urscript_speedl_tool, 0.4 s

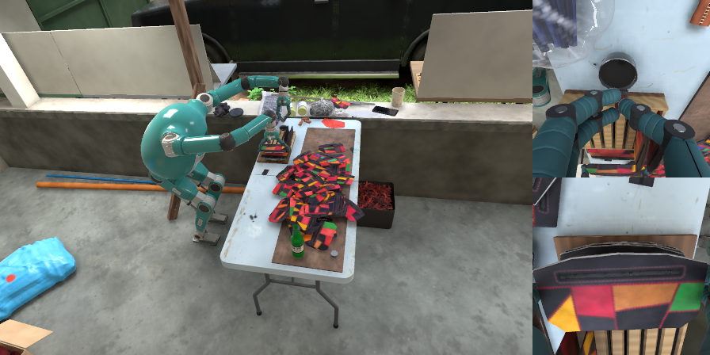R -95 1246 1661, 0 100 0, -98 0 19, 126, tips 0 -89 136, 12 87 138, -12 88 138. L -23 1220 1957, -7 94 -34, 97 -1 -23, 0, tips 0 6 144, 12 -9 146, -12 -9 146. Base. Camera 1312, -7 66 75, 99 11 0

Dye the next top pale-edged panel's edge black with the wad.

speedl(in_tool([0.000, 0.007, -0.025, 0.00, 0.00, 0.00]), a=5) # right
rq_move(0) # right
set_thumb([0.000, 0.004, 0.003]) # right
set_index([0.000, -0.003, 0.003]) # right
set_middle([0.000, -0.003, 0.002]) # right
speedl(in_tool([0.001, -0.001, 0.008, 0.00, 0.00, 0.00]), a=5) # left
rq_move(254) # left
set_thumb([0.000, 0.000, 0.000]) # left
set_index([0.000, 0.000, 0.000]) # left
set_middle([0.000, 0.000, 0.000]) # left
set_base([0.000, 0.000, 0.000])
